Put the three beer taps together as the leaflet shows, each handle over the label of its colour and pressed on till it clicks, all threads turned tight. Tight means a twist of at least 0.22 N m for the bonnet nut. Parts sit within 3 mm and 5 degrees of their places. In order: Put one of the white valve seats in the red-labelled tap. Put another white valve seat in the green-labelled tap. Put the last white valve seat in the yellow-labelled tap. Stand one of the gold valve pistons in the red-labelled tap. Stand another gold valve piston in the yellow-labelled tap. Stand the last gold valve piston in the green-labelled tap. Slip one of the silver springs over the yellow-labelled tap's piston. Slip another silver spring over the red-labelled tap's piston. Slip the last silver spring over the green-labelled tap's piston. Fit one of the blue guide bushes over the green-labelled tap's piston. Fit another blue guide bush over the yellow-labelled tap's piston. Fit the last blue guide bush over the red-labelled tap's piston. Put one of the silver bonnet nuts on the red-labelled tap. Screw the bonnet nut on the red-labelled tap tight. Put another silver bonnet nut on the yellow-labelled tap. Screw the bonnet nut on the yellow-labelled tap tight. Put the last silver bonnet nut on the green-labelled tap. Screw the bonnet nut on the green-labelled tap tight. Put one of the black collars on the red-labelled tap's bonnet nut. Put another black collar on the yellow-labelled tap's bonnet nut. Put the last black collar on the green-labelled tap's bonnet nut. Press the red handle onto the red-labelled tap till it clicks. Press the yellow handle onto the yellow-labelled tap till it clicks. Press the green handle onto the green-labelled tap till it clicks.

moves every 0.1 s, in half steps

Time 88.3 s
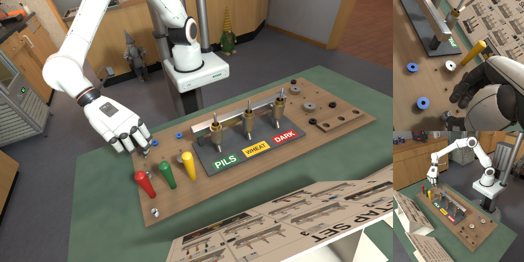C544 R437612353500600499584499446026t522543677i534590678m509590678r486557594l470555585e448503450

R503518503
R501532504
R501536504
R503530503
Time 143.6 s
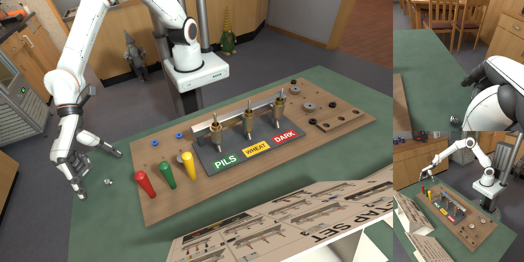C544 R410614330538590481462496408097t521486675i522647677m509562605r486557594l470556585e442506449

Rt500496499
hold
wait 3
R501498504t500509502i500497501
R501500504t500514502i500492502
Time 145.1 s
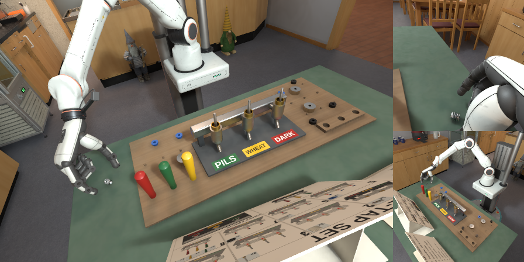C544 R410619331538590481462496408049t522519676i522616678m509562605r486557594l470556585e440507448

R500508502t500509489i500489488
R500508502t501509483i501488480
R501510504t501505487i502489483
R503510503t501504490i502490490
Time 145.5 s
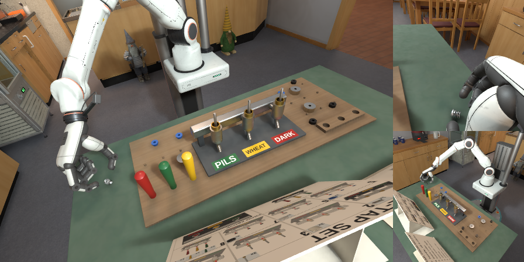C544 R410621331538590481462496408031t523529661i523601659m509562605r486557594l470556585e440508447

R502508502t501507494i501490497
R502506502t502512496i501495500
R500504502t500502500i500500501
Rt500498499i500499499m500500498r500501498l501500498
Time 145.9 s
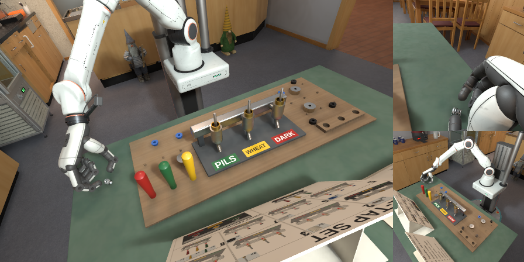C544 R410623331538590481462496408018t524538655i524594657m509562605r486557594l470556585e439509446

Rt499495500i500498500m500500501r500501500l501500500
Rt500503499m500500501
Rt501507500r500500501l500500501
Rt501505499i500498499m500500499r500500499l500500499
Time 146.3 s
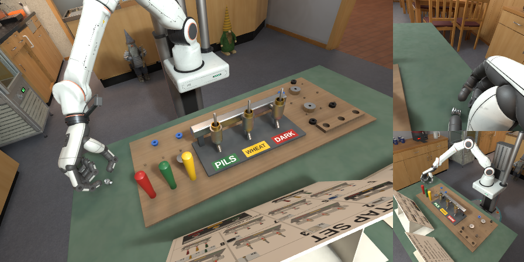C544 R410623331538590481462496408017t524539655i524592657m509562606r486557594l470556584e439509446

R500500498t500502500i500499500m500501500r500499500l500500501
R497504497t500499500i500499500m500501500l500500501
R500508498t500500499i500498499m500500498r500500498l500500498
R500508500t500502500i500500499m500500501r499500500l501500500
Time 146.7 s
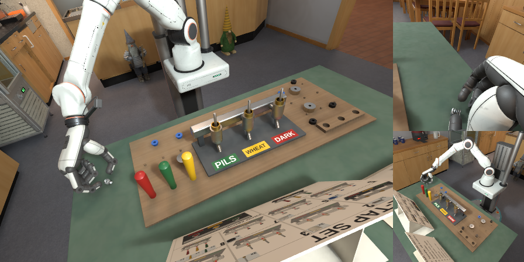C544 R409624330538590481462496408016t524539654i524591657m509562605r486557593l470556584e439510446

R500508502i500498499m500499500l500500499
R500508502i500501501m500500502r500500502l500500501
R502510502
R502508502
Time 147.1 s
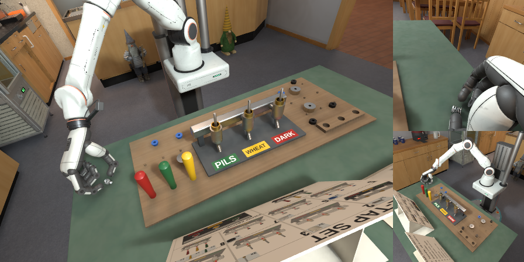C544 R409627330538590481462496408014t524541655i525591657m509562606r486557594l469556584e438511445

R500506502
R500506502
R500506502
R502506502
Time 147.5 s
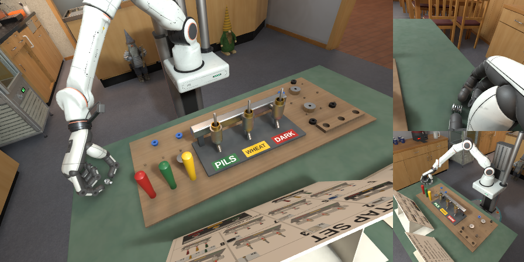C544 R409629330538590481462496408014t524541655i525592657m509562606r486557594l469556584e438512444

R502504502
R503504503
R500498502
hold
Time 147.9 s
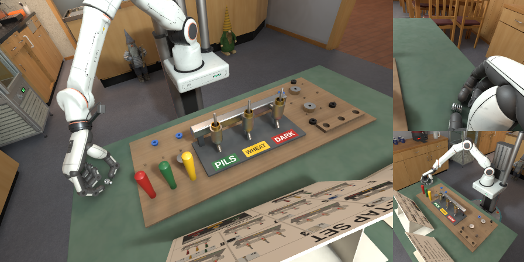C544 R409629330538590481462496408014t524542654i525592657m509562606r486557594l469556584e438512444

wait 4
Rt500504500i500495500
hold
Rt500504500i501495500
Rt500503500i501494500
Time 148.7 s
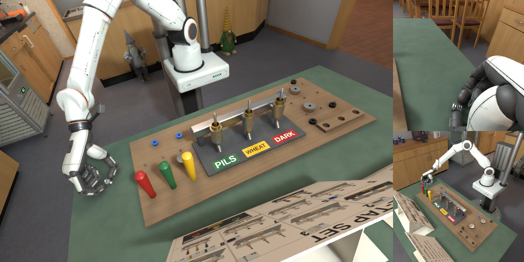C544 R409629330538590481462496408008t525545655i525587657m509562606r486557594l469556584e438512444

hold
Rt500502500i500494500
Rt500503500i501494500
Rt500499500i500499499
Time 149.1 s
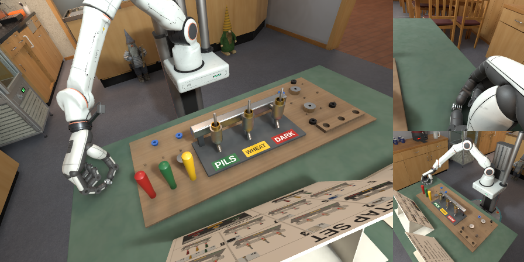C544 R409629330538590481462496408003t525547655i526582658m509562606r486557594l469556584e438512444

Rt500501499i500498498m500500497r500501498l501500498
R503498503t500502498m500499495r500500496l501501496
Rt500504499i500496499r500500496
Rm500500495r500500496l501501496
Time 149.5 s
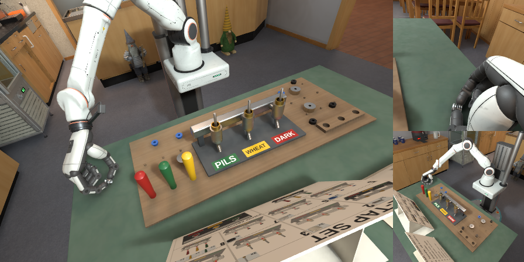C544 R409629330538590481462496408003t524547654i526581657m509561601r486557590l470556581e438512444

Rm500500495r500500496l500501497
Rr500500496l500500497
Rm500501496r499501497l500501497
R502496500
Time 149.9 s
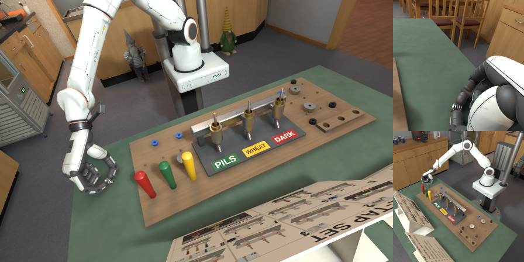C544 R409629330538590481462496408003t524547655i526581657m509561596r486557586l470557577e438512444

R504490499r499502498
R504486501
R504480501
R502478502500500502500
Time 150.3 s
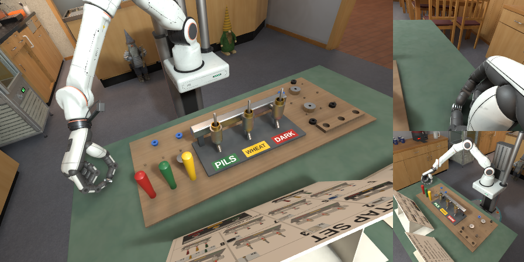C544 R410627330538590481461496408003t524547655i526581657m509562594r486559584l469558576e439511444

R502478502504500507500
R502482502507500515500
R502484500509500521500
R502486500509500525500
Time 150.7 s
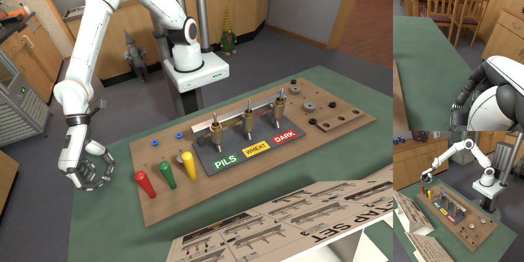C544 R409624330529594484461497408003t524547655i526581657m509562594r486559584l469558576e442508446

R502490502509500525500
R504492501509500523500
R502494502508500519500
R502496502508500517500
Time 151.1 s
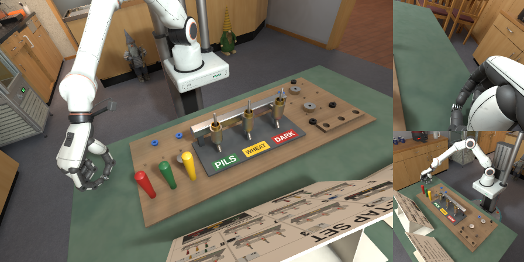C544 R409622330514599490462496408003t524547655i526581657m509562594r486559584l469558576e447506446

R502498502508500517500
R502496500506500517500
R502496500506500517500
R502496502505500515500
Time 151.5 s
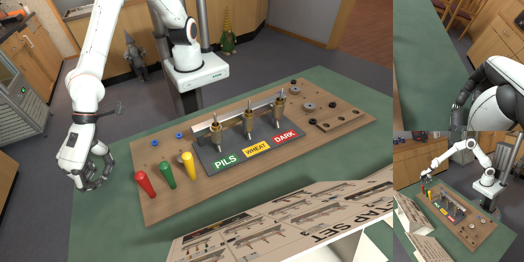C544 R408622330502600495462496408003t524547655i526581657m509562594r486559584l469558576e450505446

R502498502507500515500
R502498502507500515500
R502498502508500517500
R502498502506500517500
